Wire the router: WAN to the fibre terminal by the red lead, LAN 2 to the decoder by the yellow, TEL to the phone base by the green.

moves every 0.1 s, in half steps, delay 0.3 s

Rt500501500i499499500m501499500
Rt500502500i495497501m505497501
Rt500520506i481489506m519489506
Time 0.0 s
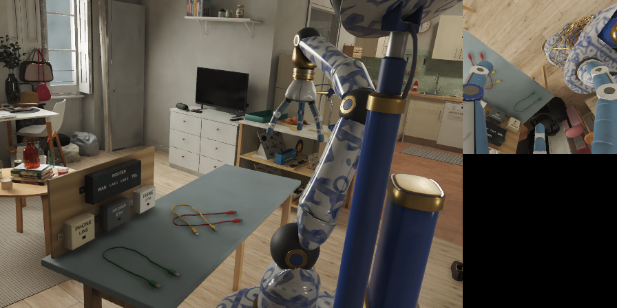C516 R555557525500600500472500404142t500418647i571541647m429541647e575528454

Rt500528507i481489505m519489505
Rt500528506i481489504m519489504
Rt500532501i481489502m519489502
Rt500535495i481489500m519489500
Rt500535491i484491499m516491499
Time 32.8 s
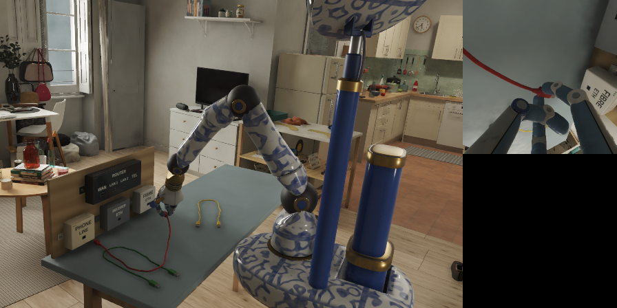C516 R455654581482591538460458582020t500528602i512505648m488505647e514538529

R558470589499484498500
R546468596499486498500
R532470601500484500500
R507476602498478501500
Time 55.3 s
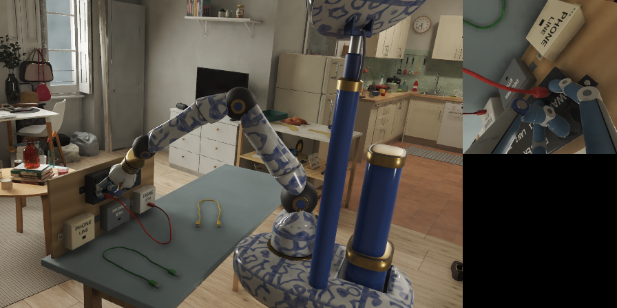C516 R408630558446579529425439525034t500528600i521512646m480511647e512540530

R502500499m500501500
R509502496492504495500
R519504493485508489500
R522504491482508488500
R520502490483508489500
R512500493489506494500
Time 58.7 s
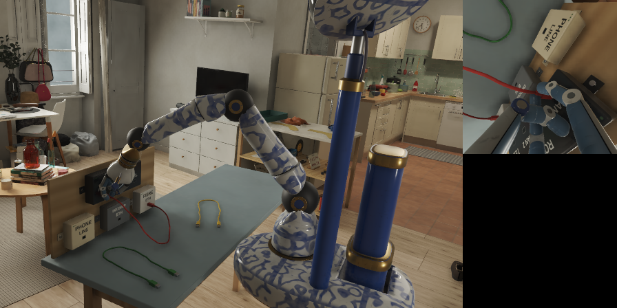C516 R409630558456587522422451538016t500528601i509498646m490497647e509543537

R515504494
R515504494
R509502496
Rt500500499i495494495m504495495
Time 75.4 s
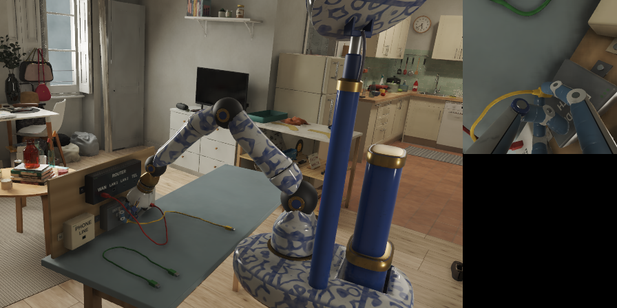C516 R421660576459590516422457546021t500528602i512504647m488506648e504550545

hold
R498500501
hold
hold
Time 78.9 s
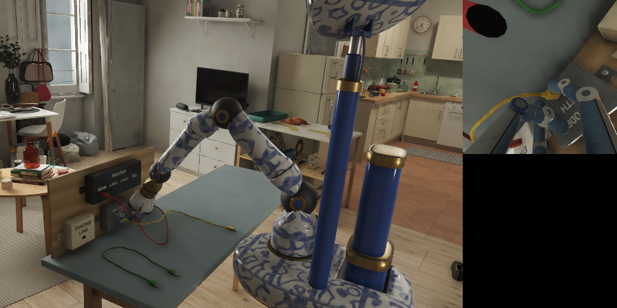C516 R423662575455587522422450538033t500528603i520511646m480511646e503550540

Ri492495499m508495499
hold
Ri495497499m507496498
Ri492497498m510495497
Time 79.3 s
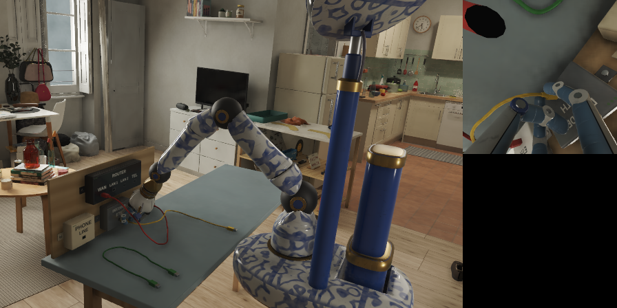C516 R423662575455587522422450538022t500528603i512507648m488507648e503550540

Ri489496496m513494495
Rt500500499i486496493m515494493
Rt500500498i484496492m516494491
Ri484498492m515496492
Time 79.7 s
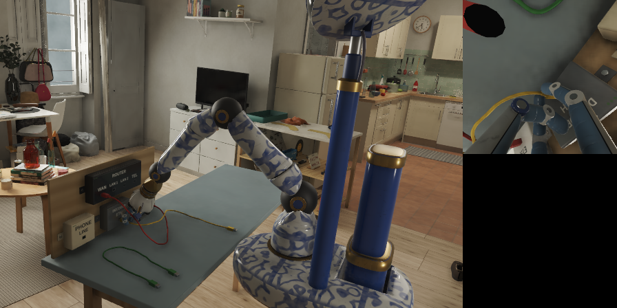C516 R422662575455587522422450538018t500528603i511505648m490505648e503550540

Ri484500492m514497492
hold
R496498500
R487494499
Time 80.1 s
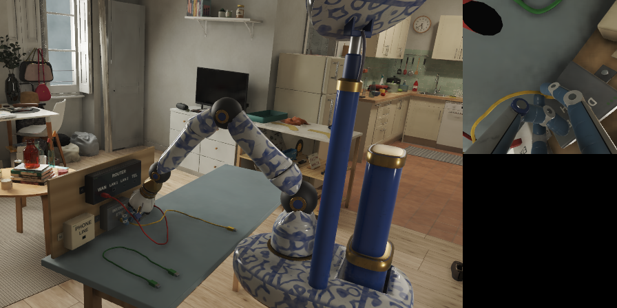C516 R422662576455587522422450538016t500528601i510503648m491504648e503550540

R481494501
R481496505t500500502i497503500m503502499
R479496508t500500499i496506500m506506499
R478496510i494512500m509512499
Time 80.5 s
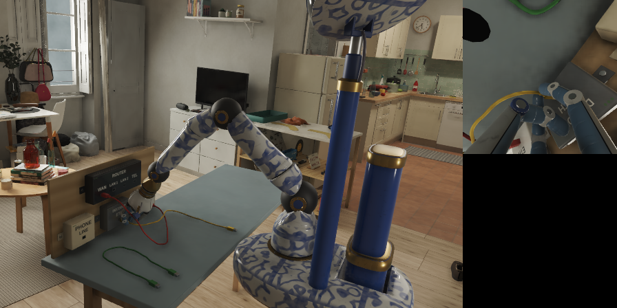C516 R422661575455587522422450538015t500528601i509502647m491502647e502550540

R473498513i495514501m508512500
R467496515i496514501
R469496514t500500501i497515502m505514502
hold
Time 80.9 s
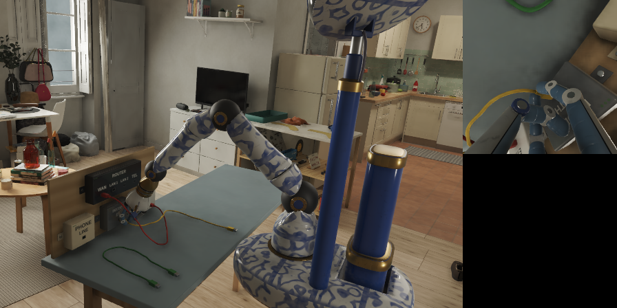C516 R419661576456587521422451538017t500528600i510497646m490496645e501551540

R493500505
R507500497
R514502492
R516502492t500500501i495506500m504507500
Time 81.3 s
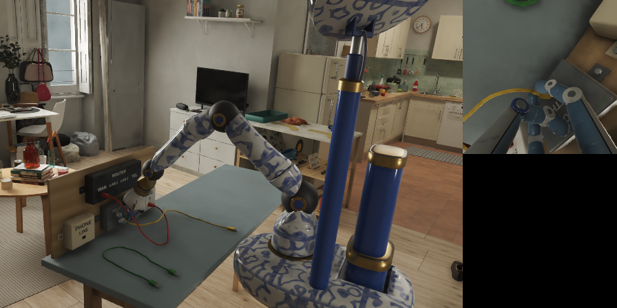C516 R417661577456587521422451538018t500528601i511496645m490494645e500553541

R510500494t500500499i492504499m507506499
R506498498i488500498m510503497
Ri486496496m513499495
Ri485493493m516496492
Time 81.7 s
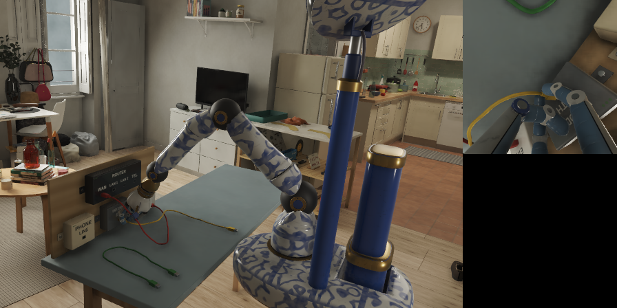C516 R420661575455587522422450538019t500528601i511506648m490506648e502551540

R500500500i494499496m507500495
Rt500500501i507506499m494507499
Rt500500502i506507500m494508499
Rt500500502i507507499m494508499
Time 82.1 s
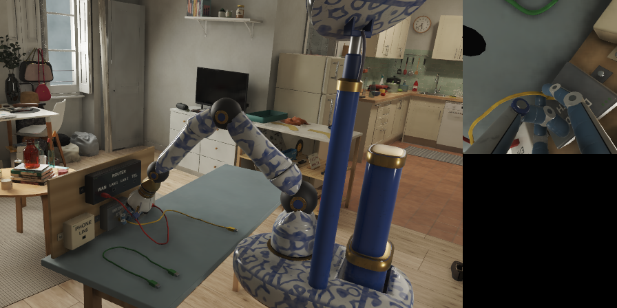C516 R421661575455587522422450538019t500528600i509507650m489507649e502550540

Ri510506501m490507500
Ri507502500m492502501
Ri505499500m495498501
Ri502498499m498497500
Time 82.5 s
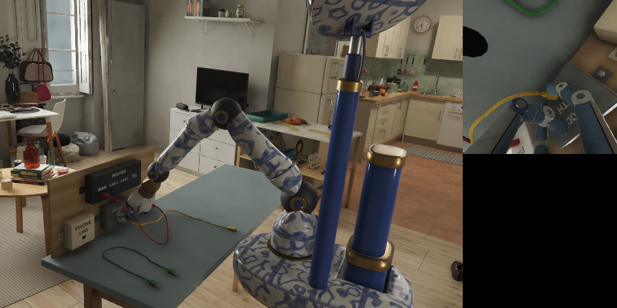C516 R421661575455587522422450538031t500528602i515514648m484515647e502550540

Ri502498498m500497499
hold
Ri501500499
hold
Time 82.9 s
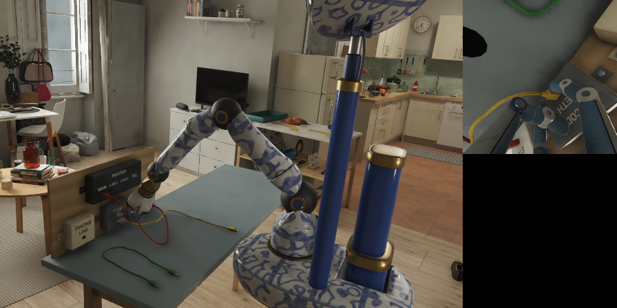C516 R421661575455587522422450538038t500528602i522514648m477514648e502550540

Rm499500500
R502498499
R507482497
R518458491
R528436489500496500500
R534426493500488500500
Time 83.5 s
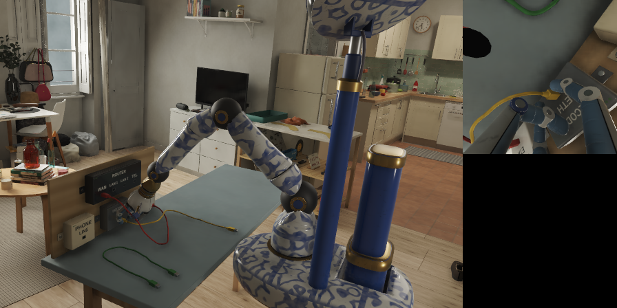C516 R421661575455587522422450538038t500528602i523513647m477513647e502550540

R546446508499470498500
R555472522499452496500
R560488528499442496500
R563492529497438499500
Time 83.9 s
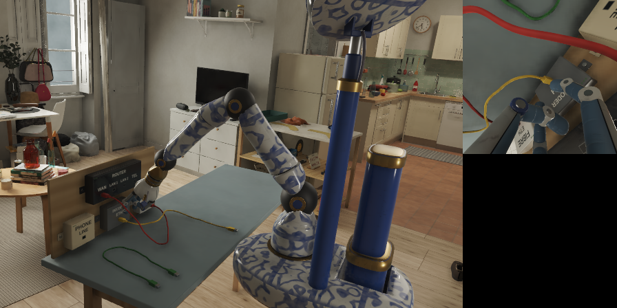C516 R427648573453586519420449533038t500528602i523513647m477513647e512542539

R562494528497436499500
R561494530497434499500
R559494531497434499500
R559496531497434499500
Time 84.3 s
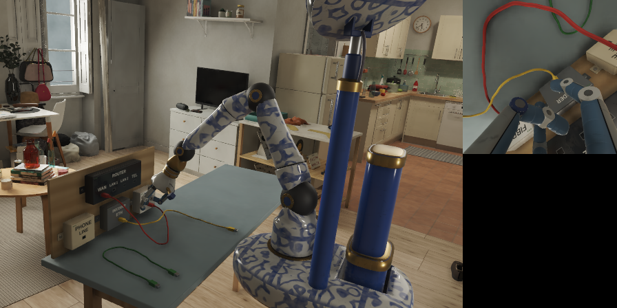C516 R441646577452588500413452498038t500528602i523513647m477513647e528539560

R558498529498436501500
R558500527498436501500
R558500527499436498500
R555500526499436498500
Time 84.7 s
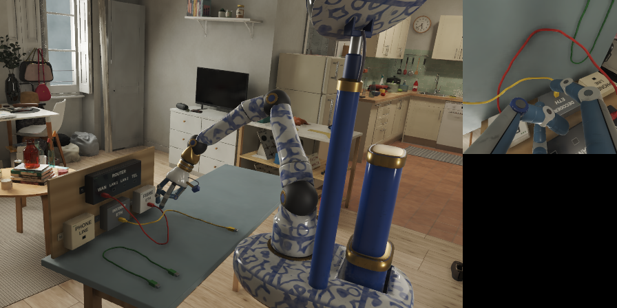C516 R453645582459588478422453458038t500528602i523513647m477513647e544545579

R554502524499434498500
R556502523501434497500
R556502523502436499500
R555502522502436499500
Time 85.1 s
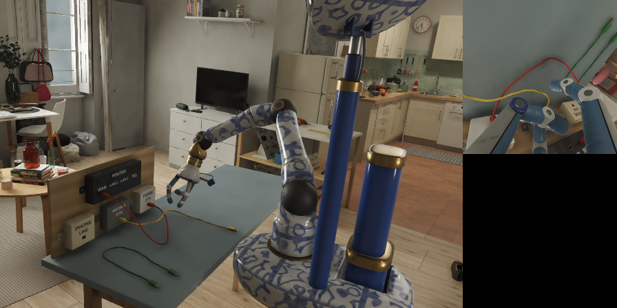C516 R466645587473589462449454427038t500528602i523513647m477513647e552554590

R555504522501436497500
R555506520501436497500
R554508518502436499500
R556508517502434499500e502518512
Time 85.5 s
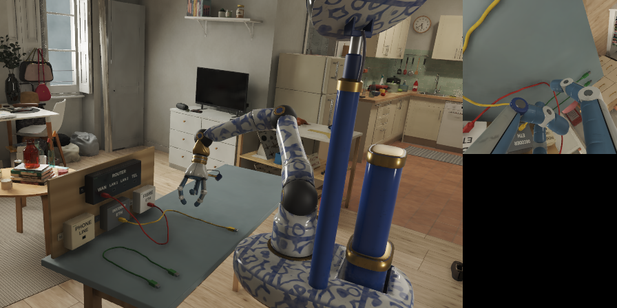C516 R478645591493589456487455412038t500528602i523513647m477513647e554560595

R556510517502434499500
R555512515502436499500
R554516513502436499500
R557522514500436500500
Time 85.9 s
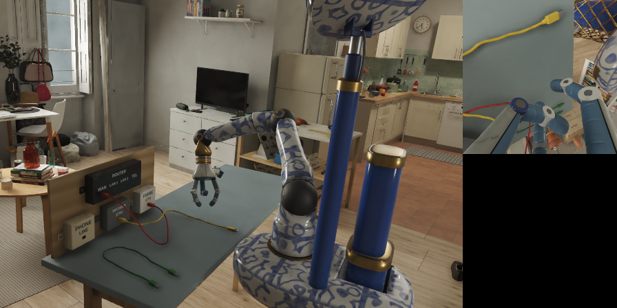C516 R490647595514590458528456415038t500528602i523513647m477513647e554564597

R557534514501438502500
R554548511503440501500
R544548509502450499500
R534540506502462499500e511518511
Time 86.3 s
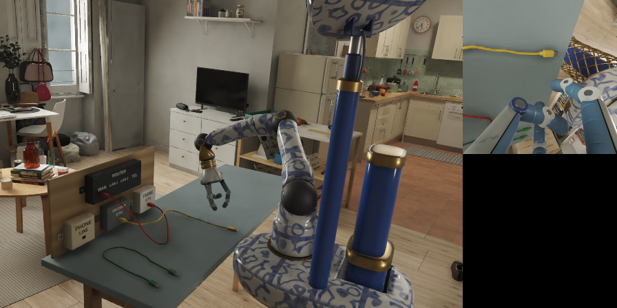C516 R502651598530590469564457436038t500528602i523513647m477513647e555565598

R520526503500478500500e509512507
R509510501e503504503
hold
hold
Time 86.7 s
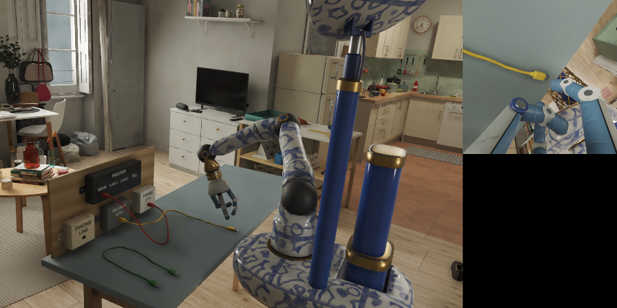C516 R511660600538591482581458460038t500528602i523513647m477513647e558568600

R504516499501498502500
R506530498
R504540499500498500500
R501540497
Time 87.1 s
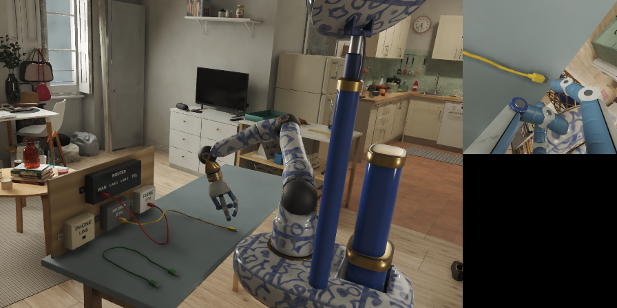C516 R512661600538591482582458461038t500528602i523513647m477513647e559568601

R501534497
R502524499
R500514500
hold
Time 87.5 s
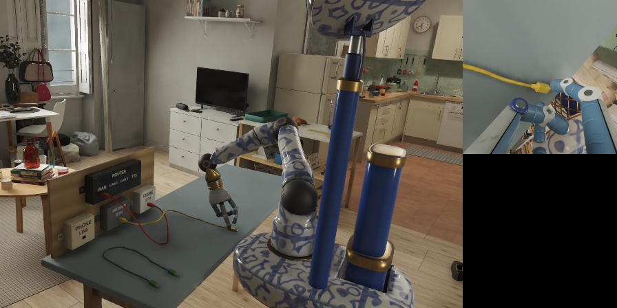C516 R513668600539591483582458462038t500528602i523513647m477513647e558572602

hold
hold
Ri491495500m508495500
Ri492495501m508495501
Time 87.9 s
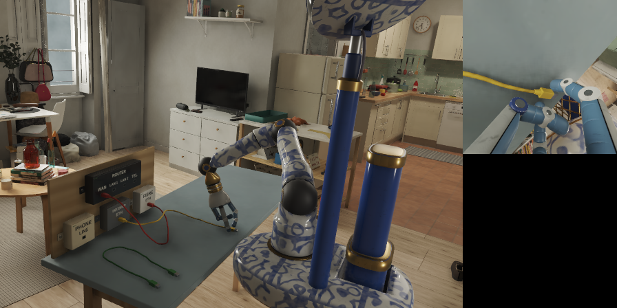C516 R513672600538591483583458463038t500528602i523513647m477513647e557574603

Ri491495500m509495500
Ri493496499m508496499
Rm506497499
Ri495497499m506497499
Ri492496498m509496497
